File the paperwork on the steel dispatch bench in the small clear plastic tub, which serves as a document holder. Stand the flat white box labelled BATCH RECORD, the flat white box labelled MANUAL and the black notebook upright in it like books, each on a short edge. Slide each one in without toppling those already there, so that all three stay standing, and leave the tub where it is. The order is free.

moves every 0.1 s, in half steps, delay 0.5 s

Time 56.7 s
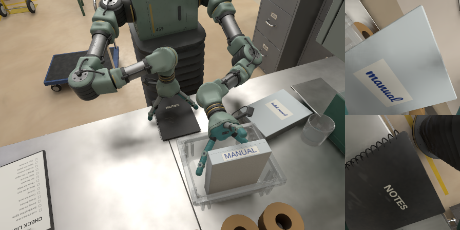C550 R484679412500600500571500571142t500392627i594554629m404555628e417627395 L533640322522506403503400495142t500609627i596445629m404445629e562643436

R447360494501496504500 L491414546501500504500
R412360481 L490406576511506517500
R390370472502496506500 L485410597523514534500
R373382462 L487432605534518551500e545482513
R364392456 L487452603541518564500
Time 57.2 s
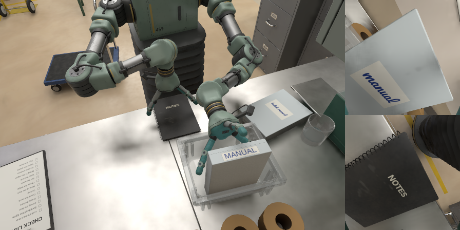C550 R484667411500600500570500571142t500392627i595555629m404555629e417618393 L533636323522506403503400495142t500609627i596445629m404445629e562642436

R362400455 L488474596546510573500
R362410455499502498500 L486488590551504579500
R375422461499504498500 L482500585553494581500
R390434468499504496500 L478506580552484579500
R420452478 L474514574550476573500
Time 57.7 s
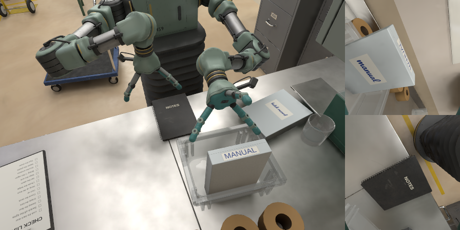C550 R463642405498600501569501573142t500392627i595555629m404555629e397599399 L531621339512524404525405479142t500609627i596445629m404445629e570639438

R446466486497502499500 L472518570549468569500
R472482493 L472522564547460564500
R489490498 L469524560543454559500
R496494501500500500500 L468526557541448553500
L464526554540444549500
